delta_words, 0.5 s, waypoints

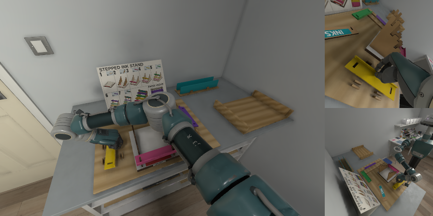R -225 507 332, 1 100 1, 92 -1 38, 0, tips 14 42 124, 22 56 125, 1 54 124, -10 41 58, -20 38 54. Base. Head -21 40. Camera 559, 0 64 77, 100 0 0

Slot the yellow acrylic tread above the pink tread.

R right 21 up 71 near 27 tipnear 1 ccw 34t506532482i498482492m504487492r500500499l501501500 B500500500 E500500
